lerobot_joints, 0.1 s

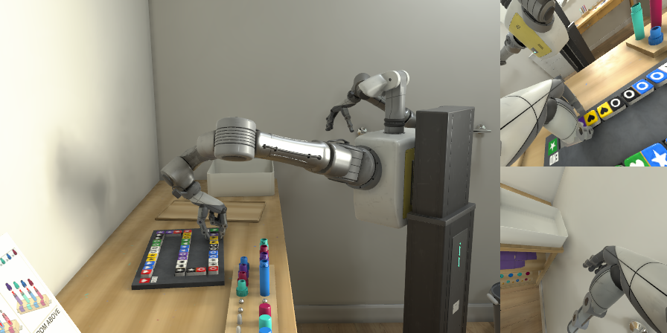R joints 42 82 -2 122 82 -97 44, 547 -423 1061, 0 0 -100, 100 0 0, 104, tips 9 -10 133, 25 112 135, 7 113 135, -11 113 131. L joints 93 100 -105 109 137 -86 -116, 403 481 829, 0 0 -100, 66 75 0, 11, tips 15 -32 134, 16 -69 135, 7 -48 68, -11 -47 60. Torso joints 552. Base. Camera -694 1424 1349, 69 -70 -20, -72 -70 -2
{"right_j1.pos": 42.3, "right_j2.pos": 82.4, "right_j3.pos": -2.2, "right_j4.pos": 122.5, "right_j5.pos": 81.6, "right_j6.pos": -97.3, "right_j7.pos": 44.0, "right_grip.pos": 100, "right_thumb_x.pos": 8.8, "right_thumb_y.pos": -10.0, "right_thumb_z.pos": 133.1, "right_index_x.pos": 24.9, "right_index_y.pos": 112.3, "right_index_z.pos": 134.9, "right_middle_x.pos": 6.5, "right_middle_y.pos": 112.7, "right_middle_z.pos": 135.3, "right_ring_x.pos": -11.4, "right_ring_y.pos": 113.1, "right_ring_z.pos": 131.3, "left_j1.pos": 93.1, "left_j2.pos": 99.6, "left_j3.pos": -105.0, "left_j4.pos": 109.5, "left_j5.pos": 137.5, "left_j6.pos": -85.6, "left_j7.pos": -115.6, "left_grip.pos": 10, "left_thumb_x.pos": 15.4, "left_thumb_y.pos": -31.6, "left_thumb_z.pos": 134.1, "left_index_x.pos": 16.5, "left_index_y.pos": -68.6, "left_index_z.pos": 135.2, "left_middle_x.pos": 7.2, "left_middle_y.pos": -48.3, "left_middle_z.pos": 67.5, "left_ring_x.pos": -10.8, "left_ring_y.pos": -47.1, "left_ring_z.pos": 59.9, "t1.pos": 552.0, "forward.pos": 0.0, "left.pos": 0.0, "turn_left.pos": 0.0}

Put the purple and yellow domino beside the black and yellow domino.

{"right_j1.pos": 42.2, "right_j2.pos": 82.4, "right_j3.pos": -2.2, "right_j4.pos": 122.5, "right_j5.pos": 81.6, "right_j6.pos": -97.3, "right_j7.pos": 44.0, "right_grip.pos": 100, "right_thumb_x.pos": 8.8, "right_thumb_y.pos": -9.9, "right_thumb_z.pos": 133.1, "right_index_x.pos": 24.9, "right_index_y.pos": 112.2, "right_index_z.pos": 134.9, "right_middle_x.pos": 6.5, "right_middle_y.pos": 112.7, "right_middle_z.pos": 135.4, "right_ring_x.pos": -11.4, "right_ring_y.pos": 113.0, "right_ring_z.pos": 131.4, "left_j1.pos": 93.2, "left_j2.pos": 99.7, "left_j3.pos": -105.0, "left_j4.pos": 109.5, "left_j5.pos": 137.5, "left_j6.pos": -85.6, "left_j7.pos": -115.6, "left_grip.pos": 10, "left_thumb_x.pos": 15.4, "left_thumb_y.pos": -31.0, "left_thumb_z.pos": 133.6, "left_index_x.pos": 16.4, "left_index_y.pos": -69.4, "left_index_z.pos": 135.1, "left_middle_x.pos": 7.2, "left_middle_y.pos": -48.3, "left_middle_z.pos": 67.5, "left_ring_x.pos": -10.8, "left_ring_y.pos": -47.1, "left_ring_z.pos": 60.0, "t1.pos": 552.0, "forward.pos": 0.0, "left.pos": 0.0, "turn_left.pos": 0.0}
